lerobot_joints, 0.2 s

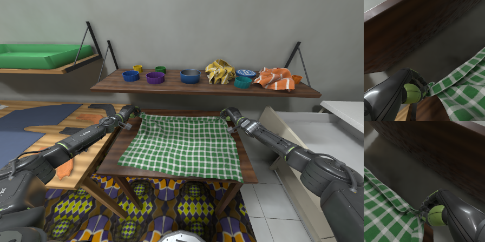R joints 69 26 -86 49 42 7 36, 760 -136 859, 60 32 -74, 65 34 68, 0, tips 17 43 124, 22 56 125, 6 52 126, -13 49 122, -28 50 109. L joints 49 56 -58 68 -35 2 106, 680 409 861, 65 -11 -75, -74 11 -66, 0, tips 21 -57 119, 20 -71 125, 4 -43 122, -13 -54 121, -28 -56 109. Torso joints 363. Base. Head 10 40. Camera 107 16 1341, 75 13 -65, 17 -98 0
{"right_j1.pos": 69.4, "right_j2.pos": 26.1, "right_j3.pos": -86.2, "right_j4.pos": 48.7, "right_j5.pos": 42.3, "right_j6.pos": 7.2, "right_j7.pos": 36.1, "right_grip.pos": 0, "right_thumb_x.pos": 16.8, "right_thumb_y.pos": 43.1, "right_thumb_z.pos": 124.5, "right_index_x.pos": 22.5, "right_index_y.pos": 55.9, "right_index_z.pos": 124.7, "right_middle_x.pos": 5.6, "right_middle_y.pos": 51.9, "right_middle_z.pos": 126.2, "right_ring_x.pos": -13.0, "right_ring_y.pos": 48.7, "right_ring_z.pos": 121.7, "right_little_x.pos": -27.7, "right_little_y.pos": 50.4, "right_little_z.pos": 109.5, "left_j1.pos": 49.0, "left_j2.pos": 56.3, "left_j3.pos": -58.1, "left_j4.pos": 68.1, "left_j5.pos": -34.7, "left_j6.pos": 1.6, "left_j7.pos": 106.0, "left_grip.pos": 0, "left_thumb_x.pos": 21.4, "left_thumb_y.pos": -57.1, "left_thumb_z.pos": 119.2, "left_index_x.pos": 20.3, "left_index_y.pos": -70.6, "left_index_z.pos": 125.1, "left_middle_x.pos": 4.0, "left_middle_y.pos": -43.0, "left_middle_z.pos": 121.8, "left_ring_x.pos": -12.7, "left_ring_y.pos": -54.3, "left_ring_z.pos": 121.2, "left_little_x.pos": -27.5, "left_little_y.pos": -56.1, "left_little_z.pos": 109.2, "t1.pos": 363.1, "forward.pos": 0.0, "left.pos": 0.0, "turn_left.pos": 0.0, "pan.pos": 10.1, "tilt.pos": 40.1}

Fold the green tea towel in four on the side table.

{"right_j1.pos": 72.5, "right_j2.pos": 20.5, "right_j3.pos": -94.4, "right_j4.pos": 37.3, "right_j5.pos": 42.6, "right_j6.pos": 13.8, "right_j7.pos": 42.8, "right_grip.pos": 0, "right_thumb_x.pos": 19.4, "right_thumb_y.pos": 75.0, "right_thumb_z.pos": 107.2, "right_index_x.pos": 20.1, "right_index_y.pos": 40.2, "right_index_z.pos": 117.8, "right_middle_x.pos": 5.2, "right_middle_y.pos": 41.3, "right_middle_z.pos": 120.8, "right_ring_x.pos": -13.0, "right_ring_y.pos": 48.7, "right_ring_z.pos": 121.6, "right_little_x.pos": -27.6, "right_little_y.pos": 50.4, "right_little_z.pos": 109.5, "left_j1.pos": 49.2, "left_j2.pos": 55.6, "left_j3.pos": -57.8, "left_j4.pos": 67.0, "left_j5.pos": -34.9, "left_j6.pos": 2.0, "left_j7.pos": 105.7, "left_grip.pos": 0, "left_thumb_x.pos": 18.8, "left_thumb_y.pos": -73.3, "left_thumb_z.pos": 109.0, "left_index_x.pos": 20.2, "left_index_y.pos": -53.5, "left_index_z.pos": 120.6, "left_middle_x.pos": 4.6, "left_middle_y.pos": -41.3, "left_middle_z.pos": 120.1, "left_ring_x.pos": -12.7, "left_ring_y.pos": -54.2, "left_ring_z.pos": 121.3, "left_little_x.pos": -27.5, "left_little_y.pos": -56.1, "left_little_z.pos": 109.2, "t1.pos": 363.1, "forward.pos": 0.1, "left.pos": -0.1, "turn_left.pos": 0.0, "pan.pos": 10.2, "tilt.pos": 40.1}
